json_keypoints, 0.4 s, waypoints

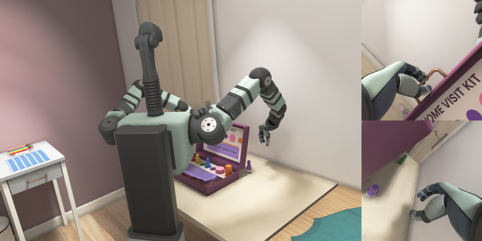R 513 -399 151, 0 1 -100, 86 50 0, 34, tips 13 16 104, 20 63 105, 5 63 105, -8 34 55. L 553 -179 286, 58 -42 -70, -57 40 -71, 10, tips 13 -27 104, 20 -50 105, 5 -50 106, -9 -34 56. Base. Camera -1027 -455 798, 91 30 -30, 27 -96 -11
{"right": {"points": [513.1, -399.6, 270.8, 489.1, -412.4, 150.8, 535.9, -385.2, 150.8], "thumb": [12.5, 16.0, 104.5], "index": [20.0, 62.7, 105.2], "middle": [5.4, 62.8, 105.4], "ring": [-8.0, 33.9, 55.5]}, "left": {"points": [483.9, -129.3, 370.0, 544.5, -173.4, 275.1, 561.9, -185.5, 296.6], "thumb": [12.9, -27.3, 104.4], "index": [19.9, -50.4, 105.4], "middle": [5.5, -49.6, 105.8], "ring": [-8.7, -33.6, 55.8]}, "base": [0.0, 0.0, 0.000]}

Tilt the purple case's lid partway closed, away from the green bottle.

{"right": {"points": [512.9, -399.5, 270.9, 489.1, -412.4, 151.0, 535.7, -385.2, 150.9], "thumb": [12.5, 15.9, 104.4], "index": [20.0, 63.1, 105.0], "middle": [5.4, 63.3, 105.4], "ring": [-8.0, 33.8, 55.5]}, "left": {"points": [450.1, -104.7, 377.8, 512.8, -150.1, 285.4, 526.1, -159.4, 301.8], "thumb": [12.9, -35.1, 104.5], "index": [20.0, -51.4, 105.4], "middle": [5.5, -49.6, 104.9], "ring": [-8.7, -33.6, 56.0]}, "base": [0.0, -0.1, 0.000]}
